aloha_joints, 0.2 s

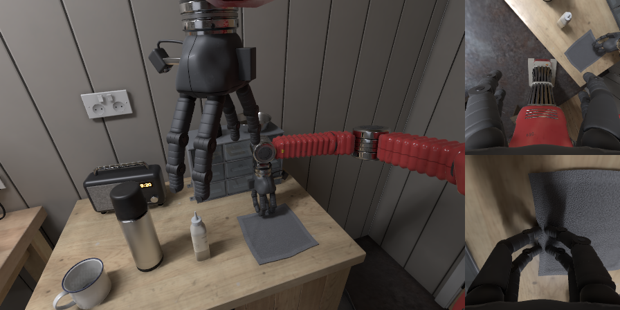R joints 70 52 -70 88 -100 91 78, 536 -337 886, -5 5 -100, -71 70 7, 3, tips 18 -8 147, 18 11 147, -18 12 147, -18 -9 147. L joints 141 8 -109 70 -42 98 -33, 471 3 1296, 0 0 -100, 0 -100 0, 126, tips 18 74 147, 18 -74 147, -18 -74 147, -18 74 147. Torso joints 443. Camera 325 230 1445, 44 -76 -48, -88 -47 -5
[2.455, 0.135, -1.902, 1.219, -0.742, 1.706, -0.572, 1.00, 0.018, 0.074, 0.147, 0.018, -0.074, 0.147, -0.018, -0.074, 0.147, -0.018, 0.074, 0.147, 1.223, 0.911, -1.230, 1.536, -1.742, 1.592, 1.356, 0.02, 0.018, -0.008, 0.147, 0.018, 0.011, 0.147, -0.018, 0.012, 0.147, -0.018, -0.009, 0.147, 0.443]

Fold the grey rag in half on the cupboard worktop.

[2.454, 0.133, -1.902, 1.215, -0.742, 1.708, -0.574, 1.00, 0.018, 0.074, 0.147, 0.018, -0.074, 0.147, -0.018, -0.074, 0.147, -0.018, 0.074, 0.147, 1.221, 0.911, -1.233, 1.533, -1.747, 1.588, 1.354, 0.00, 0.018, -0.003, 0.147, 0.018, 0.005, 0.147, -0.018, 0.008, 0.146, -0.018, -0.003, 0.147, 0.443]
